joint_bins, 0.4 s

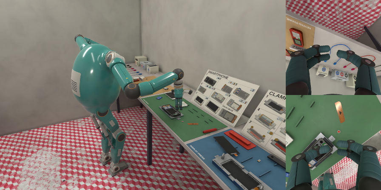R joints -22 63 44 103 68 -97 135, 226 -648 91, 8 -10 -99, -84 -54 -2, 16, tips 0 -17 130, 12 16 131, -12 16 130. L joints 38 109 -46 130 -100 44 141, 387 383 116, 37 -9 -92, -5 99 -12, 14, tips 0 16 129, 12 -15 131, -12 -15 131. Torso joints 472. Base. Camera -566 -1218 626, 58 70 -42, 76 -65 -2

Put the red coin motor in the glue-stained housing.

151 133 106 78 131 123 154 31 128 128 128 128 128 128 128 128 128 128 129 128 128 128 127 128 29 128 128 128 128 128 128 128 128 128 128 128 128 128
